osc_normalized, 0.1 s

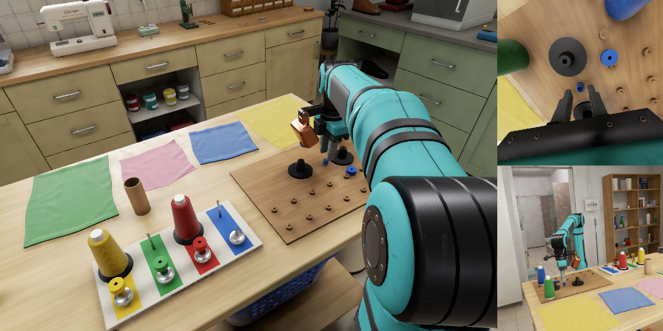R 421 -422 52, 0 0 -100, -89 46 0, 30. Camera 68 211 579, 58 -53 -63, -71 -71 -6

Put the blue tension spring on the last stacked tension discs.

[0.003, 0.002, -0.021, 0.000, 0.000, 0.000, 0.46]
